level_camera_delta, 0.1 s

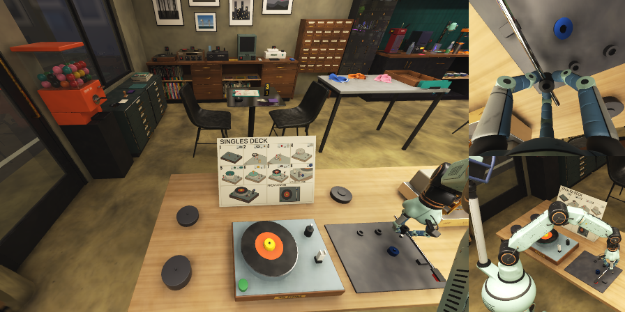R 607 619 371, 0 100 0, -59 0 81, 19, tips 0 -18 146, 15 9 146, -14 8 146. Base. Camera 681, 0 61 79, 100 0 0

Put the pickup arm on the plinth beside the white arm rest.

R452484498500500500485t500508496i490494495m510495495 B500500500
